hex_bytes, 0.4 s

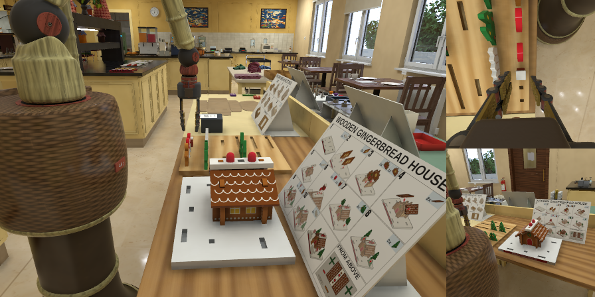R -135 336 1157, -1 100 -1, -100 -1 -5, 41. Base. Camera 445, 0 35 94, 100 -1 0

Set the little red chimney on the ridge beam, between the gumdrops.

80B817820800800800B13800800800
